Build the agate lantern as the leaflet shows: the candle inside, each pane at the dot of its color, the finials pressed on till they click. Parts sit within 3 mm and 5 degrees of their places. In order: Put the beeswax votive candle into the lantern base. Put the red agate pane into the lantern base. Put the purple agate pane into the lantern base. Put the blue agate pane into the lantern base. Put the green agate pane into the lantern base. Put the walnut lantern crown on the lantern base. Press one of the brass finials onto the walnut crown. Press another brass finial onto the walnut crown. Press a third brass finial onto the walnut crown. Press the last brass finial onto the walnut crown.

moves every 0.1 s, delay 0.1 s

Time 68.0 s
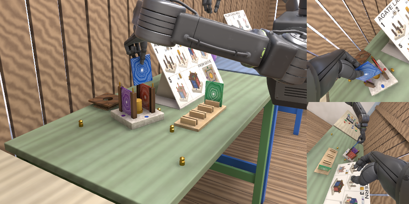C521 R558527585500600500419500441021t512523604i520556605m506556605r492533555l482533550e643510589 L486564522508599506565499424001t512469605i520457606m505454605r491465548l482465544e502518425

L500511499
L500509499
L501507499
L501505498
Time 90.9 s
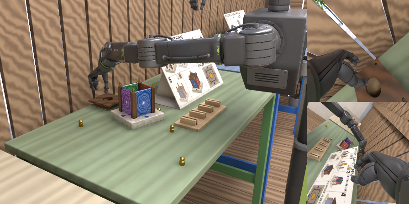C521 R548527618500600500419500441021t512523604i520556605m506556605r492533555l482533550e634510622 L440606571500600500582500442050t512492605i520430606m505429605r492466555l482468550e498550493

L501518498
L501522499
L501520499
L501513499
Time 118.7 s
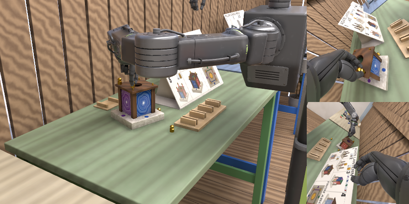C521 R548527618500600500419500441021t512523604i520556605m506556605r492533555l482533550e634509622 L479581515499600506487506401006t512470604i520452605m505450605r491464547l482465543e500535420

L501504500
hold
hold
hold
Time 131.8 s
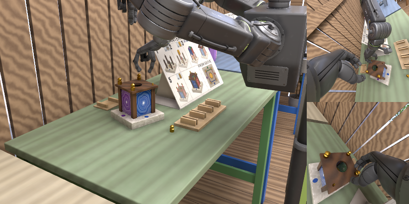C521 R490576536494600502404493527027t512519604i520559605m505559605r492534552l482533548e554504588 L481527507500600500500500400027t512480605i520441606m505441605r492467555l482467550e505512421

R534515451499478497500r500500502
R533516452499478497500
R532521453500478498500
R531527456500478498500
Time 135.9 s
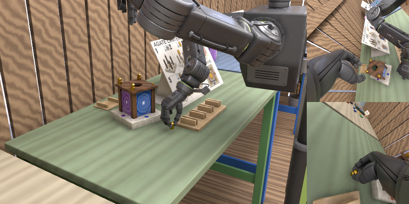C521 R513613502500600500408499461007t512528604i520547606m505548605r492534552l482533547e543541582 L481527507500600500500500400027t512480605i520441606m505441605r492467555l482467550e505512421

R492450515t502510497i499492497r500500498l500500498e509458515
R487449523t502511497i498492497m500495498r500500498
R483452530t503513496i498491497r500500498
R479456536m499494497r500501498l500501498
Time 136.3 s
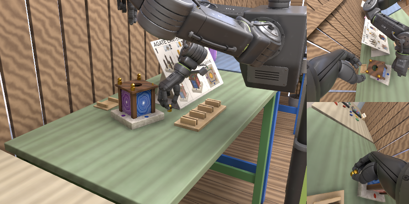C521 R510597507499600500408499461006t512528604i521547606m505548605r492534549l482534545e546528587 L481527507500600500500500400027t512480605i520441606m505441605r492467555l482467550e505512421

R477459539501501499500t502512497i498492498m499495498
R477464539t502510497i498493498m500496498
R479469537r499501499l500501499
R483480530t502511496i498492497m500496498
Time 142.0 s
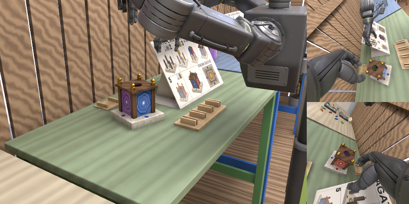C521 R511561558495600494408493462060t512503604i520575606m505575605r492534556l482533550e589513622 L481527507500600500500500400027t512480605i520441606m505441605r492467555l482467550e505512421

hold
hold
hold
hold
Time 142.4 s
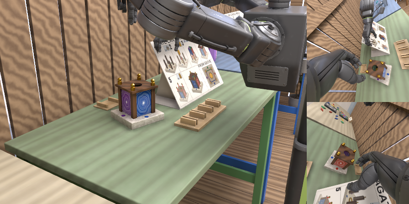C521 R511560558495600494408494462060t512503604i520575606m505575605r492534556l482533550e589513622 L481527507500600500500500400027t512480605i520441606m505441605r492467555l482467550e505512421

hold
hold
hold
hold
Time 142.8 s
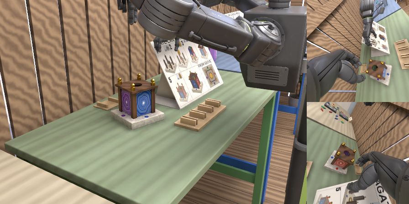C521 R511560558495600494408494462060t512503604i520575606m505575605r492534556l482533550e589513622 L481527507500600500500500400027t512480605i520441606m505441605r492467555l482467550e505512421

hold
hold
hold
hold
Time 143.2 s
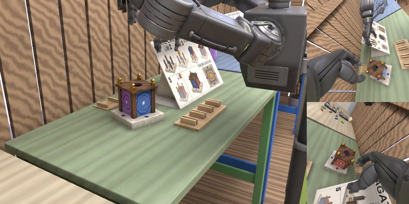C521 R511560558495600494408494462060t512503604i520575606m505575605r492534556l482533550e589513622 L481527507500600500500500400027t512480605i520441606m505441605r492467555l482467550e505512421

done
